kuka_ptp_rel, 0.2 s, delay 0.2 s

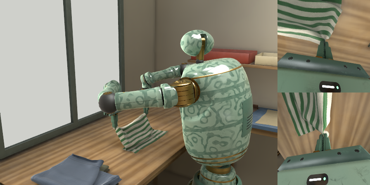R joints 100 36 -94 105 115 -97 0, 509 -133 111, 2 6 -100, 99 14 3, 2. L joints 95 35 -86 96 117 -105 -92, 540 148 112, -1 -6 -100, 11 99 -6, 3. Torso joints 211. Base. Camera -390 1366 685, 52 -82 -25, -84 -53 -1

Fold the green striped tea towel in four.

R: PTP_REL {A1 -2.75, A2 -3.05, A3 0.06, A4 -7.33, A5 -3.31, A6 1.28, A7 -4.45}
R: GRIP(0.0)
L: PTP_REL {A1 -2.30, A2 -4.10, A3 0.21, A4 -7.86, A5 -4.21, A6 1.76, A7 -4.35}
L: GRIP(5.7)
